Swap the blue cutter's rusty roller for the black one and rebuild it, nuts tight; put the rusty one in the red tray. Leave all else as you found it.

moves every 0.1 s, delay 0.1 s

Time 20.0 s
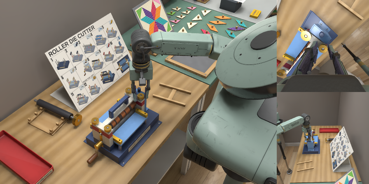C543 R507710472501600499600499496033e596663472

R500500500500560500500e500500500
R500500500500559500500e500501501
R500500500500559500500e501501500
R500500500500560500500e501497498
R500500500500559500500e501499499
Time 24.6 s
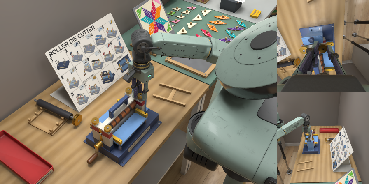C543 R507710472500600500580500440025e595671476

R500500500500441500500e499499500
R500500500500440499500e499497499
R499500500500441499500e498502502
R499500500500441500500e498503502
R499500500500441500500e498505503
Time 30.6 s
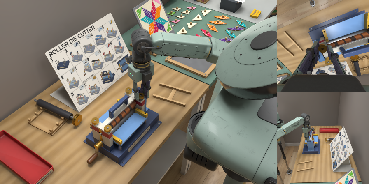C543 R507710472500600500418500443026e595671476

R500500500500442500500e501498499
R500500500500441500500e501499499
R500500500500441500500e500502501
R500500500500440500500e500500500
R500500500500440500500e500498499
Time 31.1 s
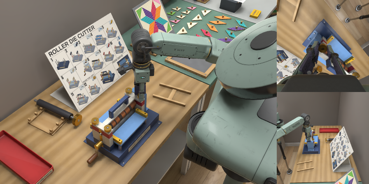C543 R507710472500600500525500403025e595671476

R500500500500442500500e499502501
R500500500500440500500e499500500
R500500500500440500500e500497499
R500500500500442500500e498501501
R499500500500440500500e499501501
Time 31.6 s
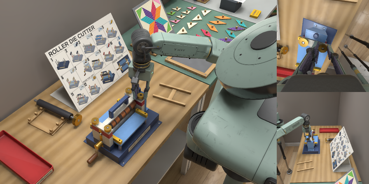C543 R507710472500600500598500481025e595671476

R499500500500442500500e498501501
R499500500500442500500e498503502
R499500500500441500500e498501501
R499500500500440500500e496507504
R499500500500454500500e497505503
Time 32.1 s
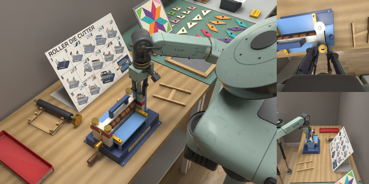C543 R508710472500600500561500580025e595672477

R499500500500477500500
hold
hold
R499500500500501500510
R499500500500501500507
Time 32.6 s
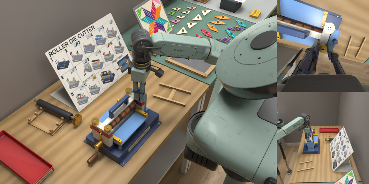C543 R508710472500600500533500595025e594673478

hold
hold
R500500500500504500500
R500500500500525500500
R500500500500547500500e507475487
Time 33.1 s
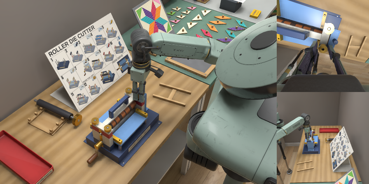C543 R507710472500600500539500592033e594673478

R500500500500557500500
R501500500500558500500e504486491
R500500500500558500500e501500499
R500500500500558500500e501500500
R500499500500559500500e501497498
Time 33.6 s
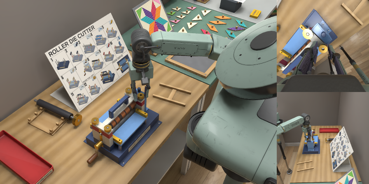C543 R507710472501600500598500519033e596664473

R500500500500558500500e501501500
R500500500500559500500e501501500
R500500500500559500500e501500500
R500500500500559500500e501501500
R500500500500558500500e500502501
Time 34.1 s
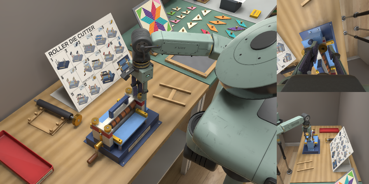C543 R507710472500600499551499414033e596663472

R500500500500559500500e500502501
R500500500501558500500e502497498
R500500500501560500500e501499499
R500500500500558500500e499505503
R500500500500558500500e500503502
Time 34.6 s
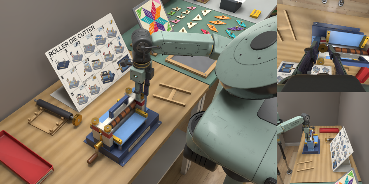C543 R507710472500600500444500417033e597663472

R500500500500559500500e501497498
R500500500500560500500e500498499
R500500500500560500500e500501501
R500500500500559500500e500498499
R500500500500558500500e500498499
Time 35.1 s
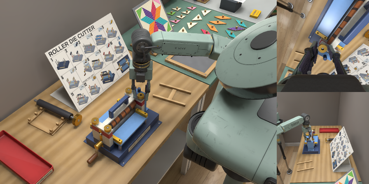C543 R507710472500600500401500515033e596664473

R500500500500558500500e500503502
R500500500500554500500e500502501
R500500500500534500500e500501500
hold
hold
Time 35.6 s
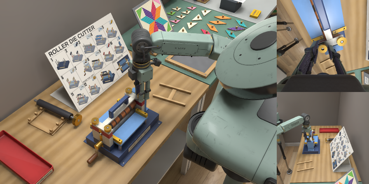C543 R507710472500600500447500585033e596664472

R500500500500500500500
hold
R500500500500500500489
hold
hold
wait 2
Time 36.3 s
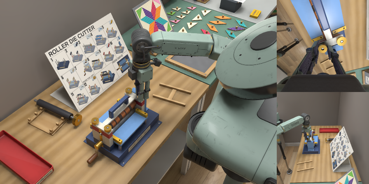C543 R507710472500600500447500585026e596664472

hold
R500500500500496500500
R500500500500475500500
R500500500500453500500
R500500500500443500500e496518510
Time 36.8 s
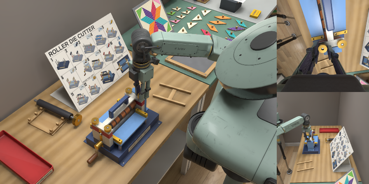C543 R507710472500600500434500575026e596666474

R500500500500441500500e498509505
R500500500500441500500e499504502
R500500500500441500500e501499499
R500500500500442500500e501498499
R500500500500440500500e500502501
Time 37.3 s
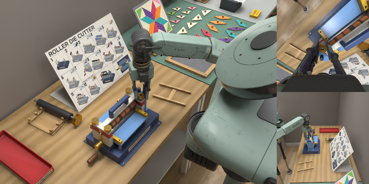C543 R507710472500600500407500464026e595671476

R500500500500441500500e500500500
R500500500500440500500e502497498
R500500500500442500500e500500500
R499500501500442500500e499501501
R499500501500441500500e499499500
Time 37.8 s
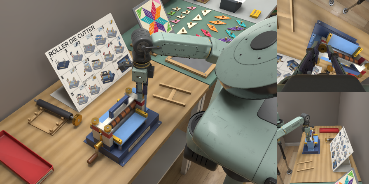C543 R507709472500600500491500400026e595671476

R499500500500440500500e500500500
R499500500500440500500e500502501
R499500500500441500500e500499500
R499500500500442500500e500497499
R499500500500441500500e499501501
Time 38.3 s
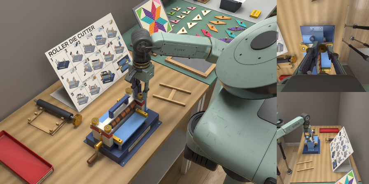C543 R507709472500600500586500450026e595671476

R499500500499441500500e500500500
R499500500499441500500e500498499
R499500500500442500500e500502501
R499500500500441500500e500501501
R499500500500440500500e500501501
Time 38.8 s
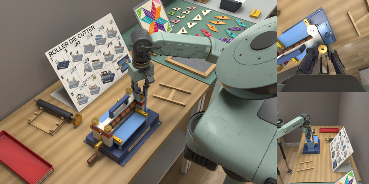C543 R507709472501600500583499556026e594671476

R499498500500446500500e499503502
R499490500500467500500
R499481502500494500500e498489497
R499479514500518500500e499481493
R498483529500535500500e499478491
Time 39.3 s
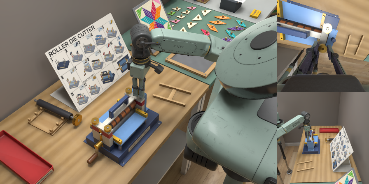C543 R507704473501600500540499592026e593670477

R497497542500546501500e497488496
R496511549500552501500e495496500
R495521550501554500500
R496527550501555500500
R497531547501555500500
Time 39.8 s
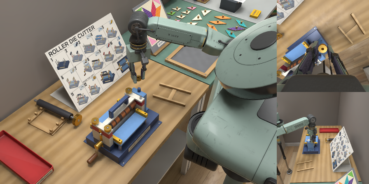C543 R504707497501600499597500524026e590664475

R497535544501555500500e490515511
R496539539501554500500e490521513
R496544534501554500500e490517511
R497547529501554500500
R498548522501552500500
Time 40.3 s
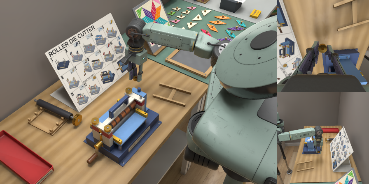C543 R502728519500600499570499428026e584670480

R499546514501544500500
R499539506501531500500
R500527501501517500500
R500517499
R500508500
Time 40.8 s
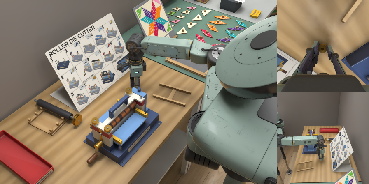C543 R502748524500600500517500401026e581677483

hold
hold
R500500499500500500510
R500500499500500500507
R500500500
hold
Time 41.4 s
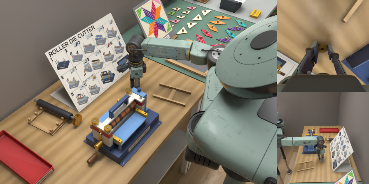C543 R502750524500600500517500401032e582678483

R500499500
R500492500
R500482500500504500500
R500471498500521500500
R499464495500539501500
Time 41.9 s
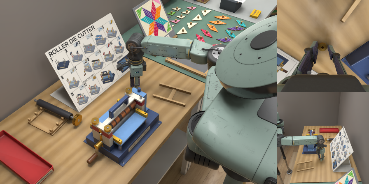C543 R502746524500600500515500401033e581676483

R498462490500547500500e501484494
R497464485500549500500e504496497
R496465480500552500500e505499498
R496467476500552500500e503493496
R495470474499551500500e502490495
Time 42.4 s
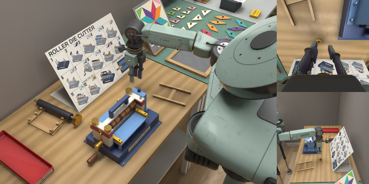C543 R501726517499600501435500424033e583669480

R495473472499550500500e501488495
R495475470499550500500e501491496
R495476467500552500500e501492496
R494480466500551500500e500492496
R493482465499551500500e498493497
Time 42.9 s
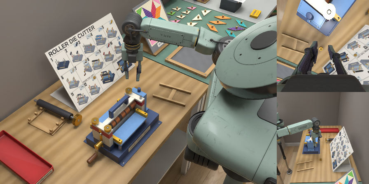C543 R498711501500600501401500510033e585663477

R493486464499550500500e497494498
R493491464499549500500e497497500
R495503472499540500500e499497499
R497513482499529500500e500504502
R499516492499515500500e500516508
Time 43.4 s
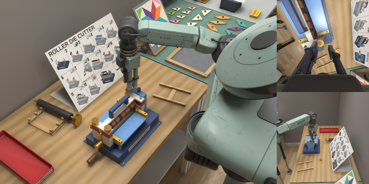C543 R495705483500600501447499585033e584660476

R499515497e500517508
R500509500
R500502500500500500500
R500500500
hold
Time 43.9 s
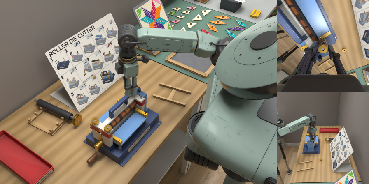C543 R495711480500600500458500591033e584665478

R500500500500500500479
hold
hold
hold
hold
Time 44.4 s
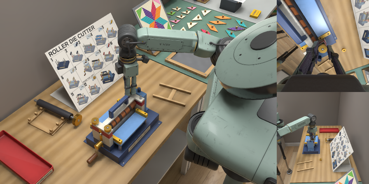C543 R495711480500600500459500591026e584665478

hold
R500500500500496500500
R500500500500475500500
R501500500500452500500
R501500500500443500500
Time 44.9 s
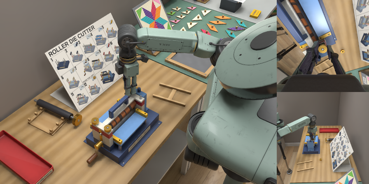C543 R495711480500600500445500583025e584667479

R500500500500442500500e498511505
R500500500500440500500e499501501
R500500500500441500500e500500500
R500500501500442500500e499498499
R500500501500441500500e499500500
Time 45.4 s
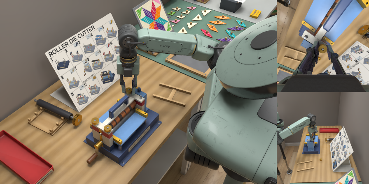C543 R495711480500600500401500488025e583672481

R500500501500441500500e500497499
R500500501500440500500e499499500
R499500501500440500500e499499500
R499500501500442500500e498502501
R499500500500442500500e499502501
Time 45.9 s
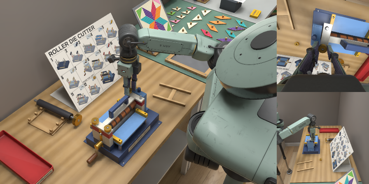C543 R495711480500600500469499405025e583671481

R499500500500441500500e500497499
R499500500500440500500e499499500
R499500500500441500500e500499500
R499500500500440500500e499501501
R499500500500441500500e500500500
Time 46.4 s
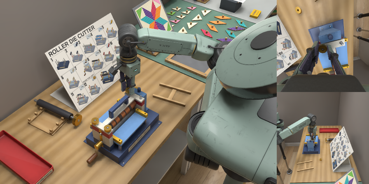C543 R495711480500600500572500430025e583671481

R499500499500441500500e499503501
R499500499500442500500e500500500
R499500499500440500500e500497499
R499500499500441500500e500500500
R500500499499441500500e500498499
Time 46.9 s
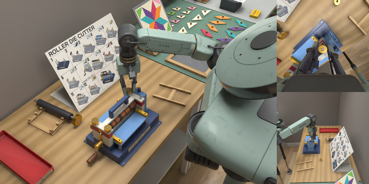C543 R495711481500600500594500534025e583672481

R500500499499445500500e500500500
R500500499500465500500
R500500499500488500500
hold
hold
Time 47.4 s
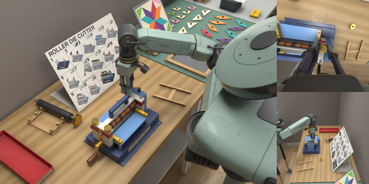C543 R495711481500600500546500589025e582672481

R500500499500500500510
R500500499500500500508
hold
hold
R500500500500514500500
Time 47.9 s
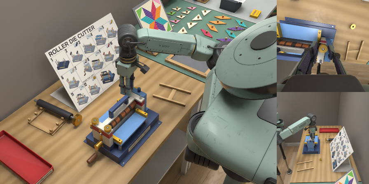C543 R495711480500600500545500589033e582672481

R500500500500537500500
R500500500500553500500
R500500500500559500500
R500500500500558500500e503487494
R500499501500560500500e502495497
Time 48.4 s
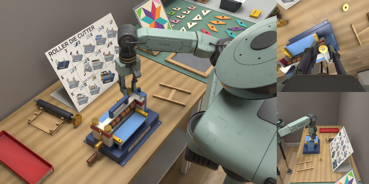C543 R495711480501600500592500539033e584665478

R500500500500559501500e502498498
R500500500500558500500e502500500
R500500500500559500500e501500500
R500500500500558500500e501501500
R500500500500558500500e501501500
